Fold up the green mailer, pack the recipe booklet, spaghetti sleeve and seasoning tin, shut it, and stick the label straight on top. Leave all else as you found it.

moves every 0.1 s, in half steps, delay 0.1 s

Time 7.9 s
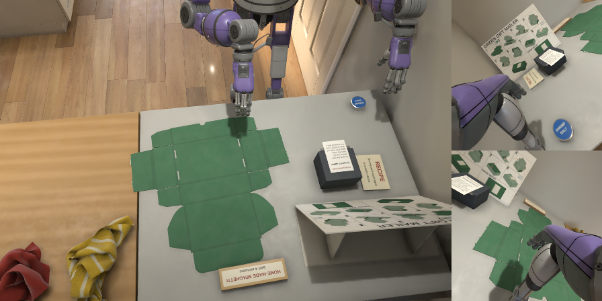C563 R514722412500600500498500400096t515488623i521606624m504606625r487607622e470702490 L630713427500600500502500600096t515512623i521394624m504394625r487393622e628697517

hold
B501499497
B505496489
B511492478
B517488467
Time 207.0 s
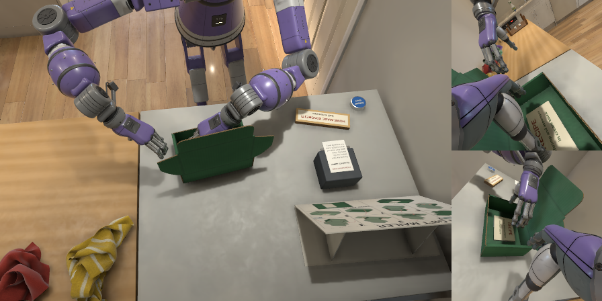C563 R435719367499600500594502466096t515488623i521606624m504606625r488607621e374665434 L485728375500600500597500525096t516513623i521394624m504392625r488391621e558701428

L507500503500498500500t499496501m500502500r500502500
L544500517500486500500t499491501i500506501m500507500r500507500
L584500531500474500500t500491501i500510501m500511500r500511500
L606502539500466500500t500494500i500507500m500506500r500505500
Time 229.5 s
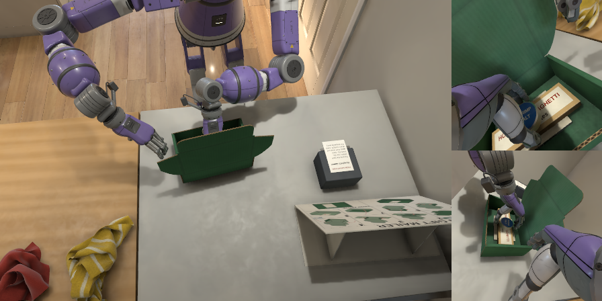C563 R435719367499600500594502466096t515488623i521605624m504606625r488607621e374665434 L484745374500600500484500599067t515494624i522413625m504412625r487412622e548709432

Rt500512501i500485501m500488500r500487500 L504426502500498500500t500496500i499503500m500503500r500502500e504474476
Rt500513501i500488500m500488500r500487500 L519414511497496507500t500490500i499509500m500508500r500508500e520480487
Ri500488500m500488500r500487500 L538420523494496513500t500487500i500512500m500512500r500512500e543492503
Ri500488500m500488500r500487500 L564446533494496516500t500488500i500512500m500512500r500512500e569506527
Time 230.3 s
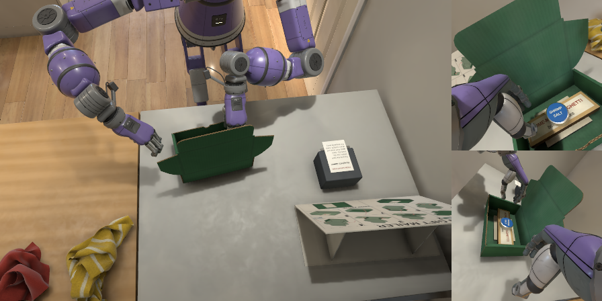C563 R436719367499600500594501466050t515509624i521571626m504576625r488575621e374665434 L504724384484598492479505598030t515476625i521431625m504431625r487429622e573708443

Rt500512500i500496500m500495500r500495500 L592498543493496514500t500496499i500504499e594494591
Rt500511500m500495500r500496500 L556500528497498509500t501482495i500510497m500505498
Rm500499500r500498500 L518500510t500498500i500501500m500501500
Rt500510498i499493498m500495499 Lt501491498i500505499m500503499
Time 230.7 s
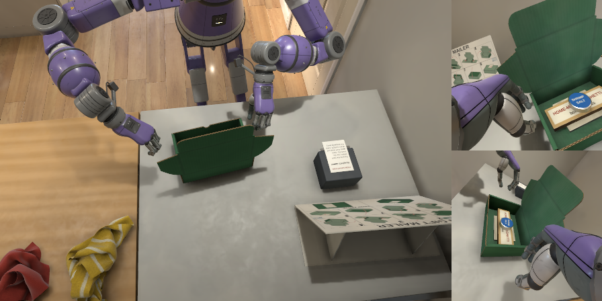C563 R436719367499600500594501466029t515523625i521566626m504567625r488567621e374665434 L519724391476596487476507597013t515465622i521439624m504435624r487433622e586708455

Rt500502500i499500500m500498500 Lt500508502i500495502m500498501
Rt500504500i500499500m500499500 Li500496501
Rt501517496i500493498m500496499
R500498500t500501500i500502500m500501500
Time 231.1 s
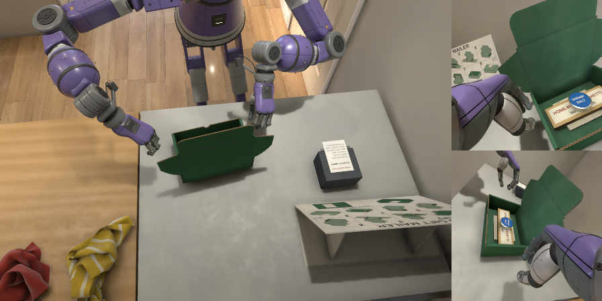C563 R435719367499600500594502466020t515529624i521563625m504565625r488566621e374665434 L519724390476596488476507597022t515471624i521434625m504434625r487433622e586708455

R500498500i500504501
hold
hold
hold
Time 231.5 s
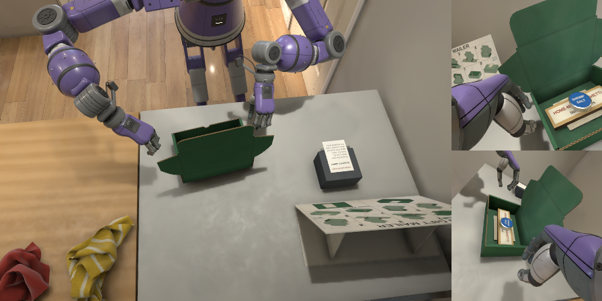C563 R436719367499600500594502466021t515529624i521565626m504566625r488566621e374665434 L519724390476596488476507597024t515472624i521434625m504433625r487433622e586708455

B499496500
B497490500
B495483500
L496500500 B493476500
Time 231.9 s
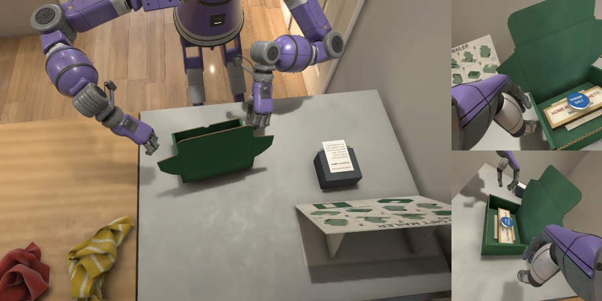C563 R433718367498600500594502466022t515529624i521565626m504566625r488566621e372665434 L516724390476596488476506597024t515472624i521434625m504433625r487433622e584707455

B491471501
B490468501
B489466501
B489466500
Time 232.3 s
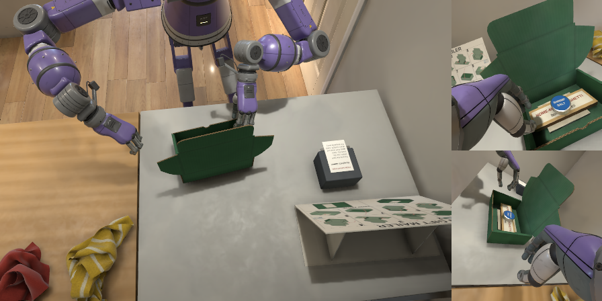C563 R418718367498600500594502467022t515529624i521565626m504566625r488566621e356665435 L501724391476596487475506597024t515472624i521434625m504433625r487433622e568708456

B490468500
B491471501
B493475501
B494481500
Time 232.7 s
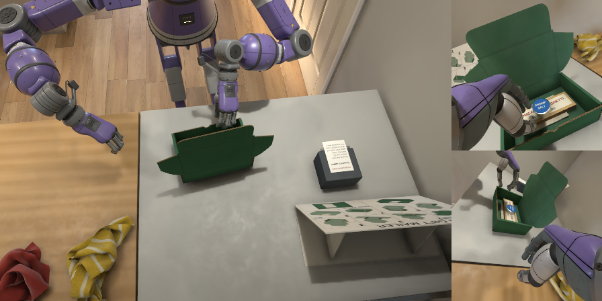C563 R406719368499600500594501467022t515529624i521565626m504566625r488566621e346665435 L489724392476596487475507597024t515472624i521434625m504433625r487433622e558708457

B496488500
hold
hold
hold
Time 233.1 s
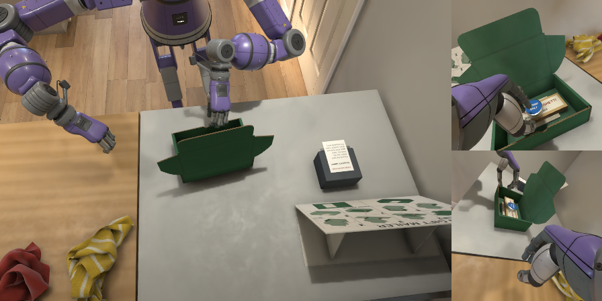C563 R402719368499600500594501467022t515529624i521565626m504566625r488566621e340665435 L485724392477596487475507597024t515472624i521434625m504433625r487433622e552708457

hold
hold
hold
hold
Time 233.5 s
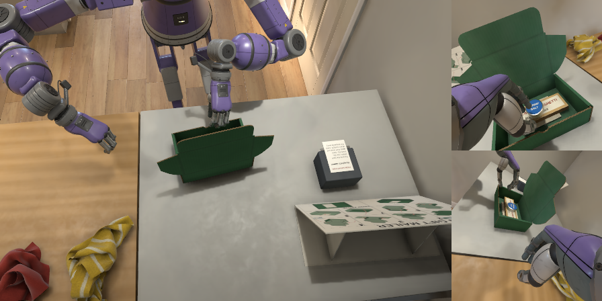C563 R402719368499600500594502467022t515529624i521565626m504566625r488566621e340665435 L485724392476596487475507597024t515472624i521434625m504433625r487433622e552708457

hold
R539480501498512497500 L530500514497500509500
R576462503496524493500 L559500529495502518500
R597450507495528492500 L572502537494502523500
R597452507495528492500 L561508532494502523500
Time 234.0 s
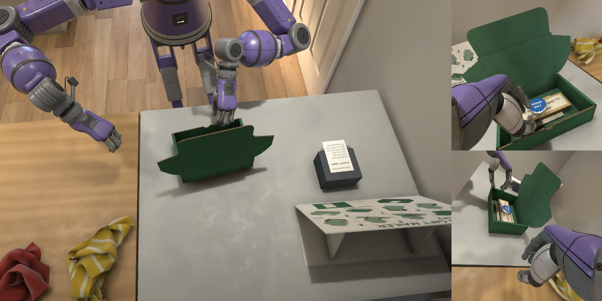C563 R412714368501600499590498457022t515529624i521565626m504566625r488566621e342668433 L493724396468594485475507597024t515472624i521434625m504433625r487433622e563703472

R593454504496530491500 L527528516
R593454504496530491500 L498546504
R595454503496530491500 L489536498
R595452503495530492500 L494514499
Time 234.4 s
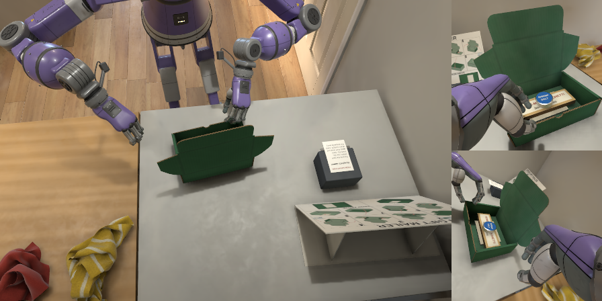C563 R430705369506600495580492441022t515529624i521565626m504566625r488566621e347675426 L497729399461591484476507597024t515472624i521434625m504433625r487433622e566702480

R593450504495530492500 L500502500
R592448503496528491500
R584442498496528491500
R577434491496528493500
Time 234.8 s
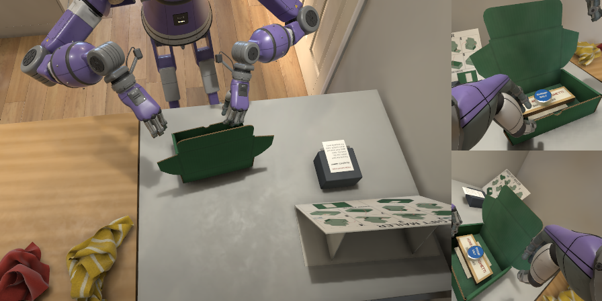C563 R450694369510599490565485426022t515529624i521565626m504566625r488566621e364683411 L497731399461591484475507597024t515472624i521434625m504433625r487433622e565703480

R572428487496530493500
R572426482495530492500
R571438473495528492500
R570458465495528492500
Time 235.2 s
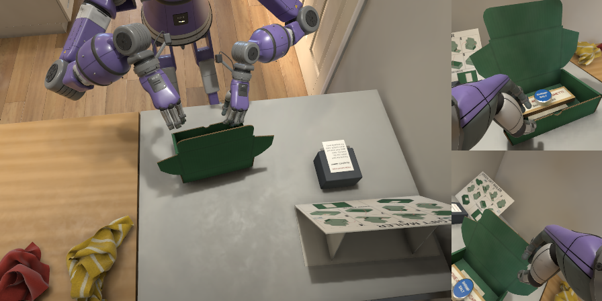C563 R468678365514598483544479413022t515529624i521565626m504566625r488566621e391678394 L497731399461591484475507597024t515472624i521434625m504433625r487433622e565703480

R573484451495528492500
R568504442496526493500e570488486
R544510457497518495500 Le504494500
L500500500498500501500
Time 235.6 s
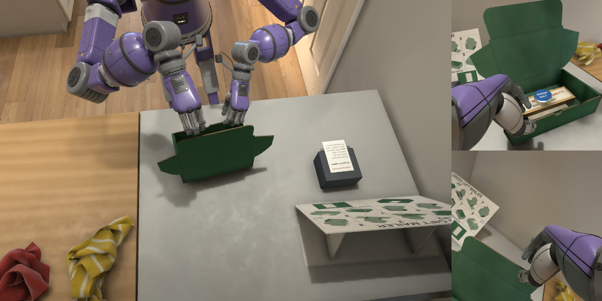C563 R482675354514596478525475407022t515529624i521565626m504566625r488566621e405675391 L497731399461591484475507597024t515472624i521434625m504433625r487433622e565703480

hold
hold
hold
hold
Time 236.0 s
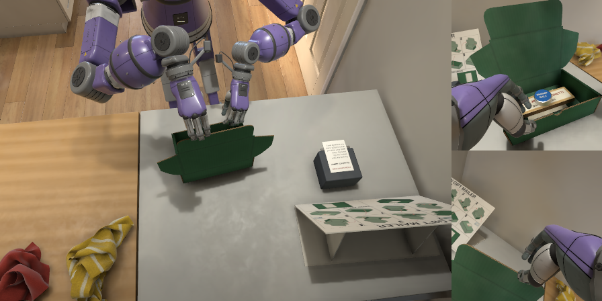C563 R483675353515596477524474406022t515529624i521565626m504566625r488566621e405675391 L497731399461590483475507597024t515472624i521434625m504433625r487433622e566702481

hold
R499500498
hold
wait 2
R500512500 L494512499
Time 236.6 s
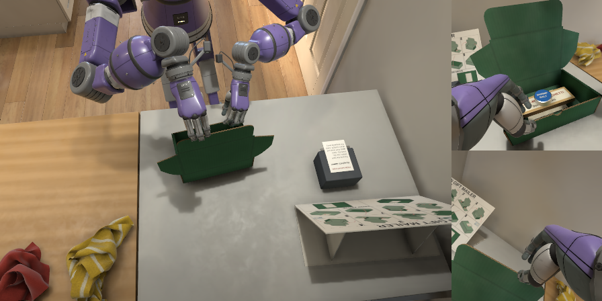C563 R482675353515596477524474406022t515529624i521565626m504566625r488566621e405675391 L497731399461590483475507597024t515472624i521434625m504433625r487433622e566702481

R501524502 L489524498
R499530503 L485532495
R498528501 L485532495
R500526500 L484530498
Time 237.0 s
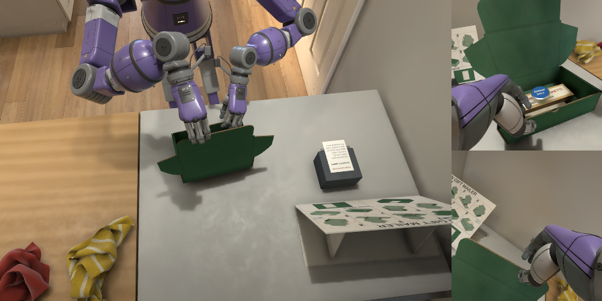C563 R482680353515596477524474407022t515529624i521565626m504566625r488566621e404679392 L494737398461590483475507597024t515472624i521434625m504433625r487433622e562706481

R500524500 L486530497
R500514500 L492518498
R500506500
L500500500
